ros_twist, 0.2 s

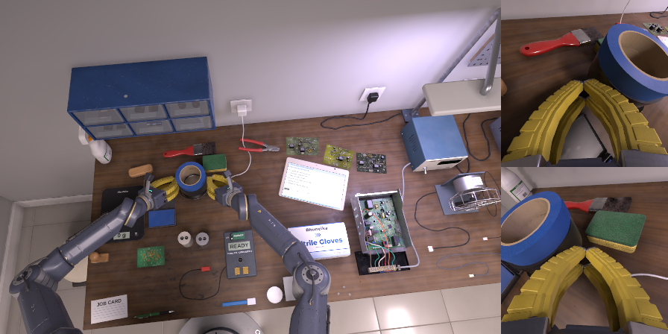R 682 282 36, 31 80 -51, 74 -54 -39, 0. L 623 409 36, 81 -22 -54, -2 -93 36, 0. Camera 322 -41 1312, 35 15 -93, 39 -92 0

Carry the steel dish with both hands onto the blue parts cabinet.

right_twist: {linear: {x: 0.000, y: 0.000, z: 0.045}, angular: {x: 0.00, y: 0.00, z: 0.00}}
right_gripper: {position: 0.000}
left_twist: {linear: {x: -0.002, y: -0.003, z: 0.045}, angular: {x: 0.00, y: 0.00, z: 0.00}}
left_gripper: {position: 0.001}
